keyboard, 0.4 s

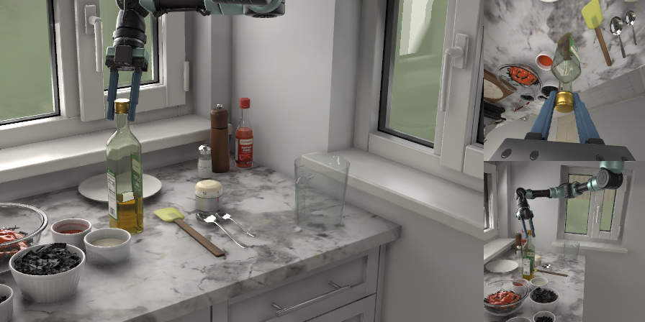R -240 445 1564, -7 86 -50, 99 0 -14, 32. Camera 710, 0 33 94, 100 -1 0

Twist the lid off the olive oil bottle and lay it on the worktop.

> f2 z36
